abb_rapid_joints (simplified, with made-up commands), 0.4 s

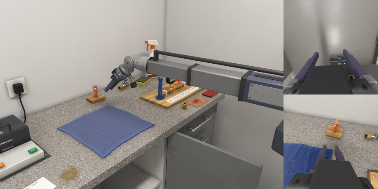R joints 84 178 176 -1 -47 1, 138 -1084 1023, 6 -68 -73, -100 -9 0, 26. L joints 0 158 185 0 -90 0, 793 169 960, 0 0 -100, 0 -100 0, 80. Torso joints 709. Camera 892 -151 1513, -67 -62 -40, -68 73 -1
T_ROB_R: MoveAbsJ [84.4,177.9,176.5,-0.7,-47.0,0.8], v10, fine, tool0;
T_ROB_R: g_MoveTo 26.3;
T_ROB_L: MoveAbsJ [0.0,158.3,184.6,0.0,-90.0,0.0], v10, fine, tool0;
T_ROB_L: g_MoveTo 80.0;
Set_torso [708.5];

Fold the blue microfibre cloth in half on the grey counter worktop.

T_ROB_R: MoveAbsJ [84.4,177.7,176.2,-0.7,-46.8,0.8], v150, fine, tool0;
Set_torso [660.7];
